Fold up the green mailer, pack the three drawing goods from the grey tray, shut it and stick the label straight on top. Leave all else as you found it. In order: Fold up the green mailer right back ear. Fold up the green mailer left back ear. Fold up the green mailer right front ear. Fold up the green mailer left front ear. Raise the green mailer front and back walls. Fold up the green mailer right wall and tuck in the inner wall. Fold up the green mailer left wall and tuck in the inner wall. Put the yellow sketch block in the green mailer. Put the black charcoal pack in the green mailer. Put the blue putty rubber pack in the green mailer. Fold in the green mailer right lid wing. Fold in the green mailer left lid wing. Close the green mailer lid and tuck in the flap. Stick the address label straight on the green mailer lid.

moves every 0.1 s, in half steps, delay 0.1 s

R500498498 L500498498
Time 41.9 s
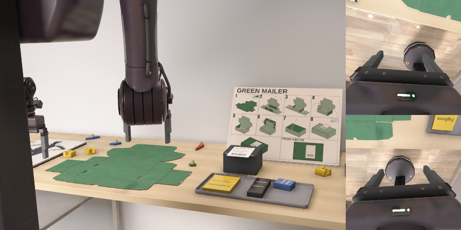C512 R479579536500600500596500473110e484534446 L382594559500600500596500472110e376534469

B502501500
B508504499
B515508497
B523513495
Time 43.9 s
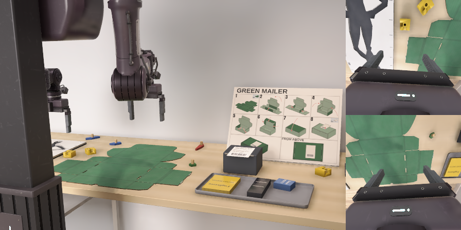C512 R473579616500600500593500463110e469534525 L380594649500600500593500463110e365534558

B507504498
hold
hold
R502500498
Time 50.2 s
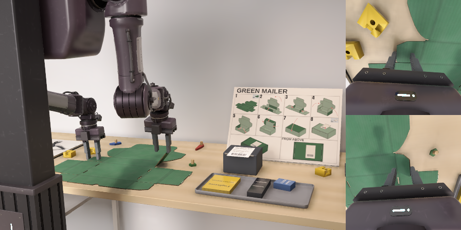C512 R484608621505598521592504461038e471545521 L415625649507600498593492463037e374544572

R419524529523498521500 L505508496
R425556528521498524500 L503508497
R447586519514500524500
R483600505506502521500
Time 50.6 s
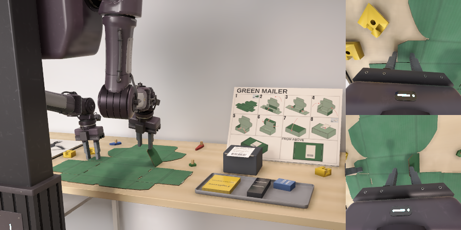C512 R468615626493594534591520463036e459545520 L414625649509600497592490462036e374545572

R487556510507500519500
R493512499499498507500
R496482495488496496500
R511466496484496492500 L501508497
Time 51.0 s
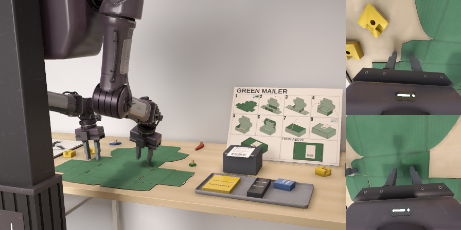C512 R467619627487594532590525464036e457545524 L415625649508600497592491463036e374545572

R524462490481498490500
R536474483478498487500
R545490482475496486500
R543518483474498489500
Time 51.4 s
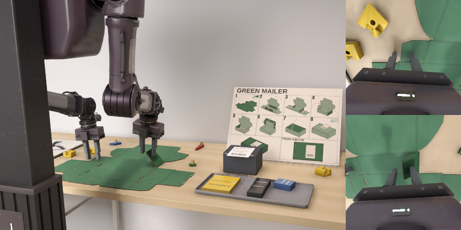C512 R475614624496599516592510463036e465545527 L415625649508600497592491463037e374545571

R537542485475500491500
R523548488481500495500
R509540494487500499500
R501530497
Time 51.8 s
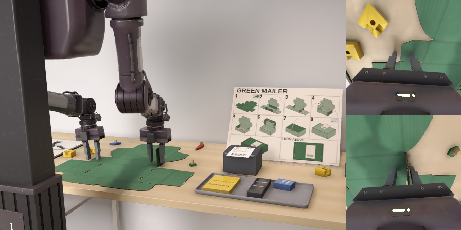C512 R480624622500600500592500462036e470544535 L415625649508600497592491463037e374545571

R500520500
R499514498
hold
hold
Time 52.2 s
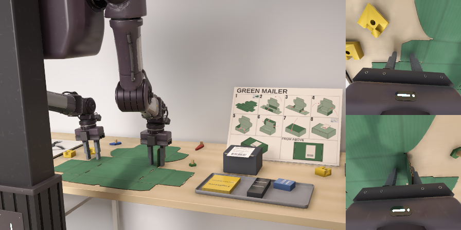C512 R480625622499600500593501462036e470544536 L415625649508600497592491463037e374544572

L520506492497502497500
R499512498 L537500489499504498500
L535492490500506500500
L519478494501504504500
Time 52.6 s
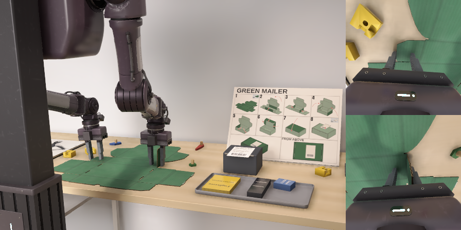C512 R480625622499600500592501462035e470544536 L418624648507600497592492461038e375544572

L522464491508500503500
L526456485515500500500
L536454481517502495500
L543460478517500489500
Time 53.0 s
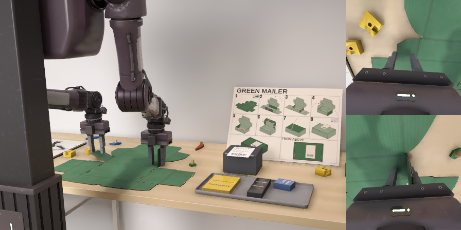C512 R481625622500600500592500462035e471544536 L421615647504600507592499461038e369545569

L552470475517500482500
L562482471515500479500
L571502467509500475500
L575524466503500471500
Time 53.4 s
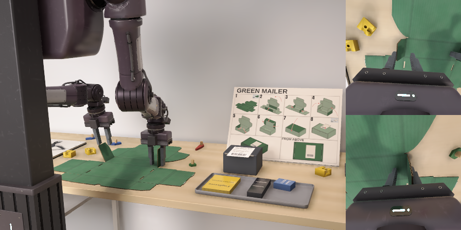C512 R481625622500600501592500462035e471544537 L431606643516597520592493461037e366545562

L567554469497500471500
L545580478492500475500e546496469
L514596492490498480500e527498493
L516556498492500481500e516498508
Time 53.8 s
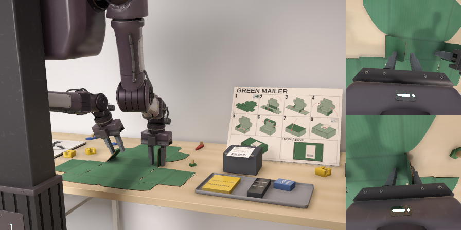C512 R480625622499600500592501462036e470544536 L443619637533593517589476462036e374545557

L502512495494502496500
L495476498494504511500
L487464505495502519500
R500510494 L475462512496502521500
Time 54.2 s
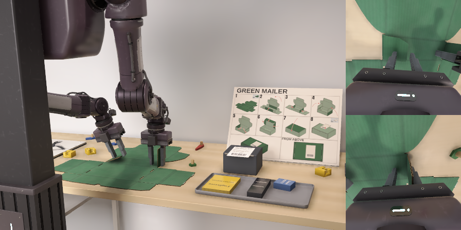C512 R480625622499600500592501462036e470544536 L442617638528595513590479461036e374545560

R506496489499502498500 L463474515493504525500
R515480483499504498500 L455486518493502526500
R513460488 L455502516495502526500
R501452487 L457512506498500522500
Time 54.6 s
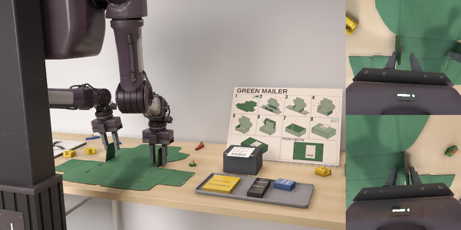C512 R483620621499600500592501460036e470545533 L433614642509599508592494460036e370545568

R485468457501500502500 L458512470494500513500
R470490421501500504500 L454508430487500505500
R472500399502500506500 L447506411487500501500
R481502393502500506500 L436506411490500497500
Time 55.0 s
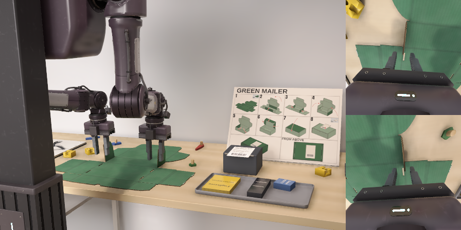C512 R478616606497600501592503460036e466546517 L423616630503600501592497461036e364546560

R491506393502500506500 L428508419494500496500
R499510395502500506500 L426510429496500495500
R499510397502500506500 L423510432496500495500
R501510400501500504500 L425508433498500494500
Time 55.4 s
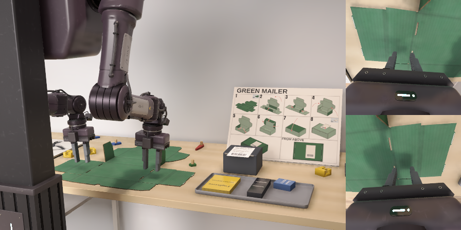C512 R477618582492600504591508460036e456540496 L406618613507600497592492461036e356541540

R500508416501500504500 L438506443499500496500
R502506435 L452506457
R501504465 L476504477499500498500
L493502494
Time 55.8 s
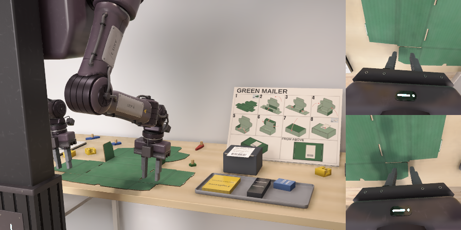C512 R477619568491599505591510460036e448535488 L396619603510599496591490461036e355536528

hold
hold
R501516502 L503518503
R501532504 L508532503500502500500
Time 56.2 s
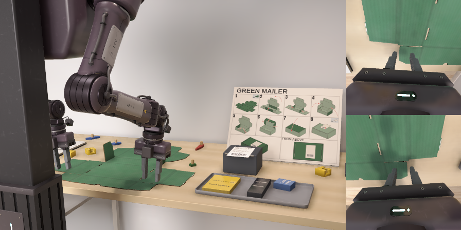C512 R477621569491599504591510460036e449535488 L396621604510599496591489461036e355537529

R499528503500502500500 L508528503
R494516502 L506516500
R487506505 L512506493
R480502508 L521504487500500500500
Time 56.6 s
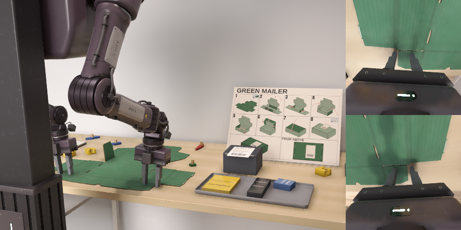C512 R477625570491600504591510459036e451536489 L398624604509599496591490460037e354538531

R481492507499498498500 L518504491
R485480506499498496500
R480466508500500494500
R472456511502500495500 L510502494
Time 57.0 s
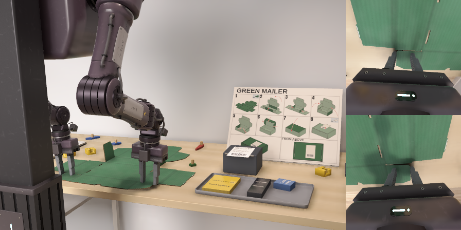C512 R475620570497600502591504459038e458536486 L399625604508600497591492461038e352538533

R463456515506498498500 L509502494
R455460518511498500500 L507502495
R446470522512500504500 L507502495
R437482526514500507500 L505502496
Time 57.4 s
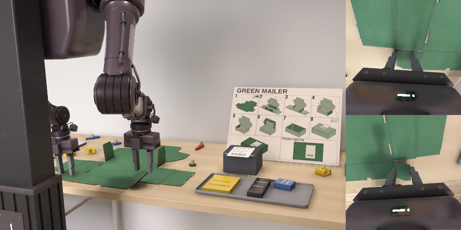C512 R469611573501600507591502459038e467535482 L399625604508600497591491460038e353538532

R426500530515498516500
R420520532518498523500
R428552529517500526500e390494512 L504502498
R448582521512500525500e392494526
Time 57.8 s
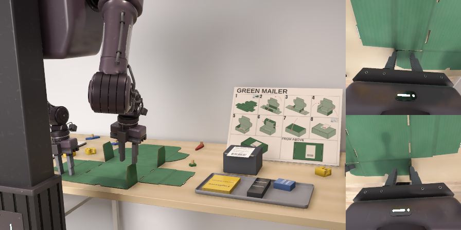C512 R453607580489598518590517461032e458534482 L398624604509600497591490460036e353538532

R481598507508502520500e410498534
R487562512509500516500e439498531
R494512502501500504500e485498510
R499476498496498495500e520502492
